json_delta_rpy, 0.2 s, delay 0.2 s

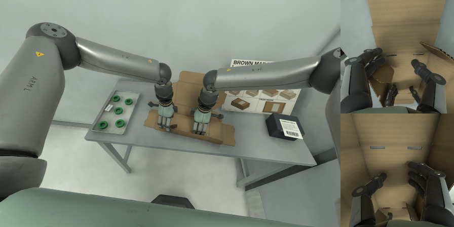R 533 -96 20, 0 2 -100, -100 6 0, 48, tips 0 -33 145, 23 32 146, 0 32 146, -23 33 146. L 537 64 37, 0 -9 -100, 97 -26 3, 59, tips 0 42 145, 23 -41 147, 0 -34 146, -23 -57 145. Base. Camera 128 10 619, 62 7 -78, 12 -99 0

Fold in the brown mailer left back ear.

{"right": {"position": {"x": -0.1, "y": -0.6, "z": 0.0}, "grip": 0.40, "index": {"index_x": 0.0, "index_y": 1.0, "index_z": 0.1}}, "left": {"position": {"x": -4.1, "y": 10.4, "z": -0.1}, "rotation": {"roll": 0.1, "pitch": 0.4, "yaw": -0.1}, "grip": 0.79, "middle": {"middle_x": 0.0, "middle_y": -2.3, "middle_z": -0.3}, "ring": {"ring_x": 0.0, "ring_y": 5.7, "ring_z": -2.0}}}
